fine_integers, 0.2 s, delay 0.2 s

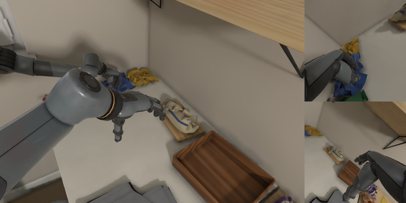R 523 -173 347, 17 6 -98, 93 33 18, 96, tips 18 -13 122, 29 105 124, 6 107 124, -18 107 121. L 594 414 52, 3 0 -100, -91 -42 -3, 11, tips 17 -34 124, 25 -61 125, 6 -60 125, -14 -61 121. Camera 405 -538 740, 31 70 -64, 92 -38 3
52325,-17310,34713,17417,24775,2201,9600,1751,-1302,12186,2896,10506,12382,560,10691,12426,-1797,10678,12124,59400,41426,5159,-26315,16802,-332,1056,1683,-3352,12367,2474,-6068,12464,560,-6048,12454,-1379,-6065,12106

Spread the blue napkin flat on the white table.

52326,-17318,34711,17416,24775,2201,9600,1734,-1323,12242,2931,10656,12404,560,10695,12420,-1823,10655,12130,58962,41630,2694,-26195,16991,-333,1031,1678,-3375,12319,2474,-6056,12530,560,-6067,12455,-1431,-6131,12109
